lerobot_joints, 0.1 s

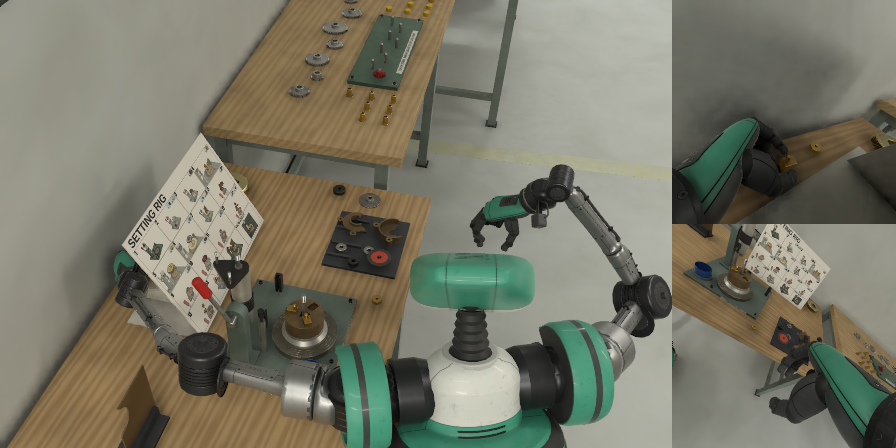R joints 94 53 -29 117 99 -98 2, 476 -159 199, 1 0 -100, 51 86 0, 38, tips 15 21 125, 24 73 125, 6 73 126, -10 40 66, -22 39 59. L joints 112 71 -107 47 151 -23 10, 716 638 18, 66 -48 -58, -59 -80 -2, 14, tips 15 -26 124, 15 -67 125, 6 -43 74, -10 -41 66, -21 -39 59. Torso joints 68. Base. Camera -636 365 1321, 73 -11 -67, -14 -99 1
{"right_j1.pos": 93.7, "right_j2.pos": 52.5, "right_j3.pos": -29.1, "right_j4.pos": 117.3, "right_j5.pos": 98.9, "right_j6.pos": -98.2, "right_j7.pos": 2.2, "right_grip.pos": 39, "right_thumb_x.pos": 14.8, "right_thumb_y.pos": 20.7, "right_thumb_z.pos": 124.7, "right_index_x.pos": 23.5, "right_index_y.pos": 73.2, "right_index_z.pos": 125.3, "right_middle_x.pos": 6.2, "right_middle_y.pos": 73.4, "right_middle_z.pos": 125.6, "right_ring_x.pos": -9.7, "right_ring_y.pos": 40.2, "right_ring_z.pos": 65.7, "right_little_x.pos": -21.5, "right_little_y.pos": 39.5, "right_little_z.pos": 59.5, "left_j1.pos": 112.3, "left_j2.pos": 71.0, "left_j3.pos": -107.1, "left_j4.pos": 46.8, "left_j5.pos": 151.5, "left_j6.pos": -22.6, "left_j7.pos": 10.3, "left_grip.pos": 15, "left_thumb_x.pos": 15.1, "left_thumb_y.pos": -26.1, "left_thumb_z.pos": 124.1, "left_index_x.pos": 15.3, "left_index_y.pos": -67.5, "left_index_z.pos": 125.4, "left_middle_x.pos": 6.3, "left_middle_y.pos": -43.4, "left_middle_z.pos": 74.3, "left_ring_x.pos": -9.6, "left_ring_y.pos": -40.5, "left_ring_z.pos": 66.2, "left_little_x.pos": -20.9, "left_little_y.pos": -38.7, "left_little_z.pos": 59.2, "t1.pos": 68.2, "forward.pos": 0.0, "left.pos": 0.0, "turn_left.pos": 0.0}

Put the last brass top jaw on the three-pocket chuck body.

{"right_j1.pos": 93.9, "right_j2.pos": 52.3, "right_j3.pos": -29.3, "right_j4.pos": 117.1, "right_j5.pos": 98.8, "right_j6.pos": -98.3, "right_j7.pos": 2.2, "right_grip.pos": 39, "right_thumb_x.pos": 14.9, "right_thumb_y.pos": 20.4, "right_thumb_z.pos": 124.7, "right_index_x.pos": 23.5, "right_index_y.pos": 73.3, "right_index_z.pos": 125.3, "right_middle_x.pos": 6.1, "right_middle_y.pos": 73.0, "right_middle_z.pos": 125.8, "right_ring_x.pos": -9.8, "right_ring_y.pos": 39.4, "right_ring_z.pos": 65.0, "right_little_x.pos": -21.4, "right_little_y.pos": 38.7, "right_little_z.pos": 58.7, "left_j1.pos": 111.2, "left_j2.pos": 70.8, "left_j3.pos": -106.2, "left_j4.pos": 46.2, "left_j5.pos": 152.9, "left_j6.pos": -23.0, "left_j7.pos": 9.1, "left_grip.pos": 5, "left_thumb_x.pos": 15.1, "left_thumb_y.pos": -31.1, "left_thumb_z.pos": 124.1, "left_index_x.pos": 15.3, "left_index_y.pos": -62.5, "left_index_z.pos": 125.3, "left_middle_x.pos": 6.2, "left_middle_y.pos": -43.4, "left_middle_z.pos": 74.4, "left_ring_x.pos": -9.7, "left_ring_y.pos": -40.7, "left_ring_z.pos": 65.5, "left_little_x.pos": -21.2, "left_little_y.pos": -39.1, "left_little_z.pos": 59.5, "t1.pos": 67.9, "forward.pos": -0.1, "left.pos": 0.0, "turn_left.pos": 0.0}
